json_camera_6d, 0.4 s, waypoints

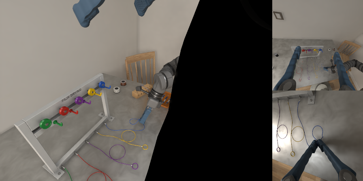R 34 163 707, -37 84 41, 20 -36 91, 2. L -38 -152 245, -60 9 79, 68 -45 57, 124. Camera 556, -1 -83 -56
{"right": {"position": [0.034, 0.163, 0.707], "rotation": [-0.908, -0.417, 0.034, 0.199, -0.358, 0.912], "gripper": 0.002}, "left": {"position": [-0.038, -0.152, 0.245], "rotation": [-0.410, -0.886, -0.215, 0.685, -0.455, 0.570], "gripper": 0.124}}

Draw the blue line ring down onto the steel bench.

{"right": {"position": [0.035, 0.159, 0.704], "rotation": [-0.908, -0.418, 0.024, 0.189, -0.358, 0.914], "gripper": 0.022}, "left": {"position": [-0.038, -0.152, 0.245], "rotation": [-0.410, -0.886, -0.215, 0.685, -0.455, 0.570], "gripper": 0.124}}
